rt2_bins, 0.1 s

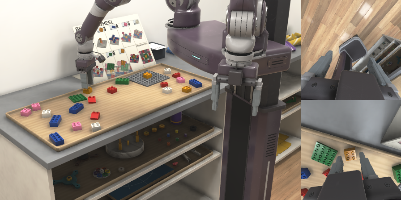R 333 -577 50, 1 0 -100, -69 -73 -1, 44. L 188 336 280, 1 1 -100, 71 -71 0, 94. Base. Camera 803 1152 742, -38 -83 -40, -91 42 -1

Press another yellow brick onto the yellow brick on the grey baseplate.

0 128 128 123 128 128 128 134 128 128 128 128 128 128 0 128 128 128
